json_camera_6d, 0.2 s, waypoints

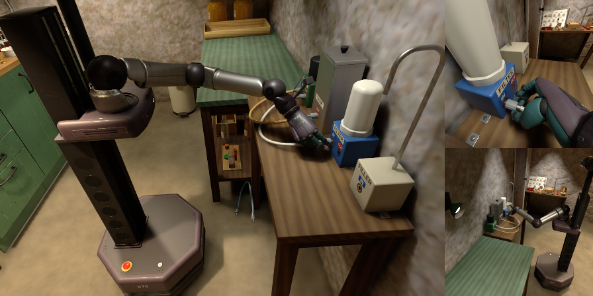R 335 -22 883, 69 54 48, 6 62 -78, 13, tips 15 30 124, 24 61 126, 6 56 124, -9 40 63, -21 39 57. Base. Camera 1402, -7 -78 -62
{"arm": {"position": [0.335, -0.022, 0.883], "rotation": [0.718, -0.571, -0.397, 0.058, 0.619, -0.783], "gripper": 0.013, "thumb": [0.015, 0.030, 0.124], "index": [0.024, 0.061, 0.126], "middle": [0.006, 0.056, 0.124], "ring": [-0.009, 0.040, 0.063], "little": [-0.021, 0.039, 0.057]}, "base": [0.000, 0.000, 0.000]}

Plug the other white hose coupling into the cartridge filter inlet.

{"arm": {"position": [0.338, -0.023, 0.883], "rotation": [0.720, -0.563, -0.407, 0.041, 0.619, -0.784], "gripper": 0.000, "thumb": [0.019, 0.064, 0.109], "index": [0.021, 0.042, 0.118], "middle": [0.005, 0.043, 0.117], "ring": [-0.009, 0.040, 0.060], "little": [-0.020, 0.040, 0.054]}, "base": [0.000, 0.000, 0.000]}
